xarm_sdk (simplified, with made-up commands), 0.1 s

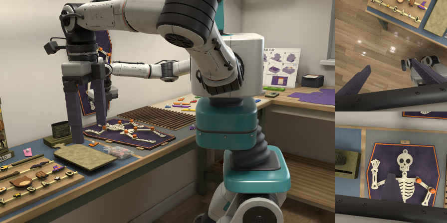R 598 -272 46, 16 -12 -98, -60 -80 0, 0. L 360 362 238, 0 0 -100, 0 -100 0, 128. Base. Camera 31 1057 478, 19 -95 -27, -98 -18 -4
right.set_servo_cartesian([597.9, -272.4, 46.2, 179.9, -11.5, -36.8])
right.set_gripper_position(0)
left.set_servo_cartesian([359.9, 362.4, 237.6, -180.0, -0.1, 0.1])
left.set_gripper_position(850)
base.move(0.0, 0.0, 0.0)

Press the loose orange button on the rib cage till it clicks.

right.set_servo_cartesian([597.9, -272.4, 50.2, 179.9, -11.6, -36.8])
left.set_servo_cartesian([360.3, 362.3, 237.2, -180.0, 0.0, 0.1])
